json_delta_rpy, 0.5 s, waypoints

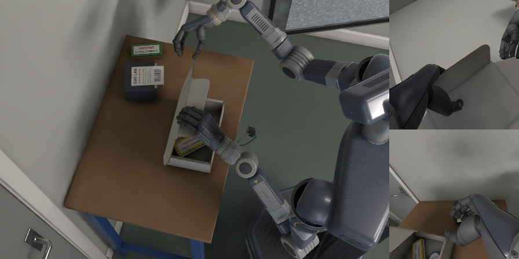R 646 -102 1115, -20 79 -58, 96 26 2, 33, tips 15 23 124, 21 71 125, 4 71 125, -13 72 122, -27 74 109. L 535 94 1107, 94 -1 -33, -32 14 -93, 30, tips 15 -24 125, 21 -71 125, 4 -68 125, -13 -71 122, -28 -72 109. Base. Camera 135 659 2525, 23 -35 -91, -87 -50 -3

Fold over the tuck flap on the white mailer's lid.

{"right": {"position": {"x": 0.0, "y": 0.7, "z": 0.3}, "thumb": {"thumb_x": 0.5, "thumb_y": -0.3, "thumb_z": -0.4}, "index": {"index_x": 0.0, "index_y": 0.1, "index_z": 0.0}, "middle": {"middle_x": 0.0, "middle_y": -0.6, "middle_z": -0.8}, "ring": {"ring_x": 0.1, "ring_y": 0.5, "ring_z": 0.0}, "little": {"little_x": 0.1, "little_y": 0.3, "little_z": 0.0}}, "left": {"position": {"x": -18.2, "y": -7.4, "z": 48.4}, "rotation": {"roll": -17.5, "pitch": 9.3, "yaw": -1.8}, "grip": 0.30, "thumb": {"thumb_x": 0.1, "thumb_y": 0.1, "thumb_z": 0.0}, "index": {"index_x": 0.0, "index_y": 4.6, "index_z": 0.1}, "middle": {"middle_x": 0.1, "middle_y": -1.3, "middle_z": 0.4}, "ring": {"ring_x": 0.1, "ring_y": 0.2, "ring_z": 0.0}, "little": {"little_x": 0.1, "little_y": -0.2, "little_z": 0.0}}, "base": {"forward": -0.2, "left": 0.2, "turn_left": 0.0}}
